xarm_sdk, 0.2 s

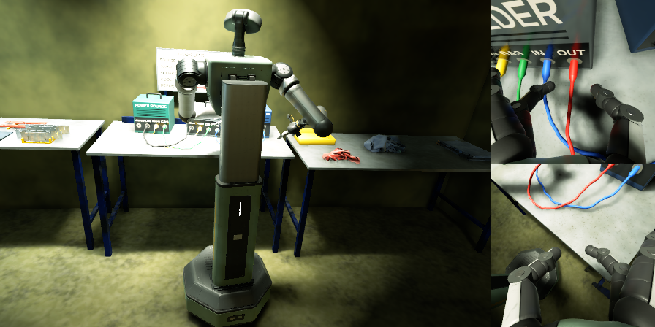R 304 -387 1002, 58 44 -68, 61 -79 0, 35, tips 0 -27 145, 23 101 131, 0 26 147, -23 102 129. L 630 -93 964, 67 0 -75, -28 -93 -25, 53, tips 0 36 145, 23 -100 131, 0 -35 147, -23 -100 131. Base. Camera -1509 384 1669, 87 -26 -41, -25 -96 7
right.set_servo_cartesian([304.5, -386.8, 1002.2, 179.6, -46.8, 37.8])
right.set_gripper_position(237)
right.move_thumb(0.0, -27.0, 144.8)
right.move_index(23.0, 100.9, 130.7)
right.move_middle(0.0, 25.9, 146.9)
right.move_ring(-23.0, 102.4, 128.9)
left.set_servo_cartesian([629.9, -93.4, 964.3, -161.8, -38.2, -28.4])
left.set_gripper_position(359)
left.move_thumb(0.0, 35.9, 145.1)
left.move_index(23.0, -99.6, 131.3)
left.move_middle(0.0, -35.1, 146.9)
left.move_ring(-23.0, -100.3, 131.1)
base.move(0.0, 0.0, 0.0)

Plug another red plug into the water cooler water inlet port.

right.set_servo_cartesian([304.6, -387.1, 1002.3, 179.7, -46.8, 37.8])
right.set_gripper_position(238)
right.move_thumb(0.0, -27.5, 144.7)
right.move_index(23.0, 103.4, 129.1)
right.move_middle(0.0, 26.4, 146.3)
right.move_ring(-23.0, 102.5, 128.9)
left.set_servo_cartesian([603.2, -90.5, 987.7, -167.0, -42.6, -19.5])
left.set_gripper_position(492)
left.move_thumb(0.0, 46.9, 145.1)
left.move_index(23.0, -102.4, 129.7)
left.move_middle(0.0, -45.1, 146.9)
left.move_ring(-23.0, -102.6, 129.6)
